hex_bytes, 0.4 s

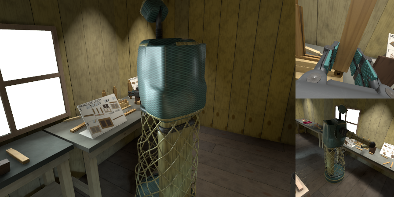R -216 556 2051, -80 8 59, 60 4 80, 40. Base. Camera 738, -1 29 96, 100 4 0

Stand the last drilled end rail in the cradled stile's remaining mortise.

7FD78894A89F8BE7A0BC4800800800
